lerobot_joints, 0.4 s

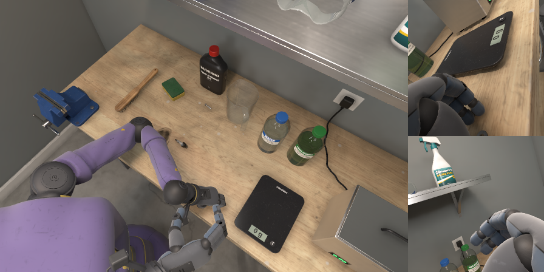R joints 127 21 -77 117 -131 69 -39, 461 84 393, 29 85 -44, 95 -21 21, 58, tips 17 3 106, 26 77 107, 7 77 107. L joints 69 43 -64 125 38 -93 68, 506 170 19, 1 0 -100, -100 0 -1, 36, tips 17 -15 106, 26 -66 107, 7 -66 107. Torso joints 270. Camera 462 3 891, 7 45 -89, 99 -17 -1
{"right_j1.pos": 126.6, "right_j2.pos": 20.5, "right_j3.pos": -77.3, "right_j4.pos": 116.9, "right_j5.pos": -130.6, "right_j6.pos": 69.2, "right_j7.pos": -38.9, "right_grip.pos": 70, "right_thumb_x.pos": 16.8, "right_thumb_y.pos": 3.4, "right_thumb_z.pos": 105.6, "right_index_x.pos": 26.3, "right_index_y.pos": 77.1, "right_index_z.pos": 106.7, "right_middle_x.pos": 7.2, "right_middle_y.pos": 77.1, "right_middle_z.pos": 106.7, "left_j1.pos": 68.7, "left_j2.pos": 43.0, "left_j3.pos": -63.9, "left_j4.pos": 124.6, "left_j5.pos": 37.7, "left_j6.pos": -93.1, "left_j7.pos": 68.1, "left_grip.pos": 43, "left_thumb_x.pos": 17.1, "left_thumb_y.pos": -15.0, "left_thumb_z.pos": 106.4, "left_index_x.pos": 26.3, "left_index_y.pos": -66.3, "left_index_z.pos": 107.4, "left_middle_x.pos": 7.2, "left_middle_y.pos": -66.3, "left_middle_z.pos": 107.4, "t1.pos": 269.9}

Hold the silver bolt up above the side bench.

{"right_j1.pos": 124.8, "right_j2.pos": 20.7, "right_j3.pos": -81.7, "right_j4.pos": 114.0, "right_j5.pos": -125.3, "right_j6.pos": 59.1, "right_j7.pos": -57.4, "right_grip.pos": 28, "right_thumb_x.pos": 16.8, "right_thumb_y.pos": 21.8, "right_thumb_z.pos": 105.6, "right_index_x.pos": 26.3, "right_index_y.pos": 59.5, "right_index_z.pos": 106.8, "right_middle_x.pos": 7.2, "right_middle_y.pos": 59.5, "right_middle_z.pos": 106.8, "left_j1.pos": 71.0, "left_j2.pos": 49.5, "left_j3.pos": -58.8, "left_j4.pos": 128.0, "left_j5.pos": 41.4, "left_j6.pos": -95.9, "left_j7.pos": 67.7, "left_grip.pos": 68, "left_thumb_x.pos": 17.1, "left_thumb_y.pos": -4.6, "left_thumb_z.pos": 105.4, "left_index_x.pos": 26.3, "left_index_y.pos": -76.1, "left_index_z.pos": 106.4, "left_middle_x.pos": 7.2, "left_middle_y.pos": -76.3, "left_middle_z.pos": 106.6, "t1.pos": 270.0}
